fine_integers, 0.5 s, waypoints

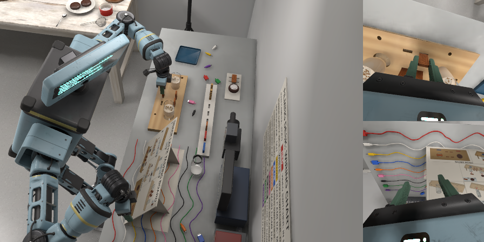R 390 -366 235, 13 2 -99, -25 97 -1, 72. L 379 375 76, -1 0 -100, 1 100 0, 26. Base. Camera 629 -853 1492, -7 59 -80, 99 15 2
38982,-36559,23547,-3845,29843,84,7196,37873,37473,7620,-89,-31361,-18,2611,0,0,0

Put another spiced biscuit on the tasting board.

38992,-36555,23540,-3845,29843,85,7196,37968,37548,7146,-83,-31357,-21,2488,-3,14,0
